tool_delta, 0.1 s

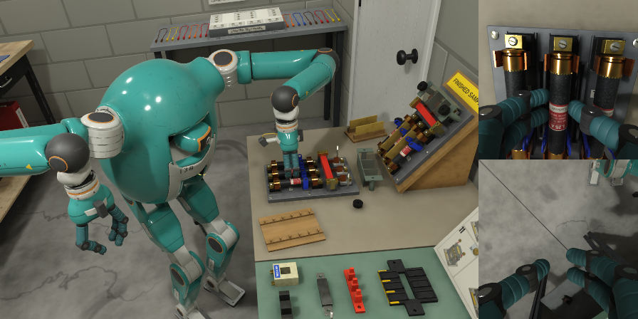R -345 599 565, 0 100 0, 63 0 78, 17, tips 0 -17 145, 12 16 146, -12 16 147. L 76 729 918, 3 100 -7, -2 7 100, 17, tips 0 18 144, 12 -16 146, -12 -16 146. Base. Camera 772, -6 59 81, 99 11 0

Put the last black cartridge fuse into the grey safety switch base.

R500500501500500500499t500501500i500499500m500499500 L500500503500500500497t500497499i500500500m500500500 B500500500
